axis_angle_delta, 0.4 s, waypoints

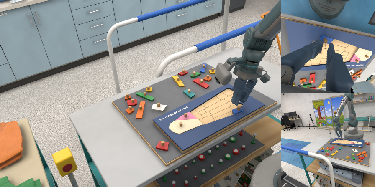R 386 -94 872, 3 23 -97, 9 97 23, 17. Base. Camera -133 571 1508, 73 -36 -58, -51 -85 -11

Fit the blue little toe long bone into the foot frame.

position: 13.5 -5.3 0.6; rotation: 0.09 0.04 -1.00 5.3
base: 0.0 0.0 0.0
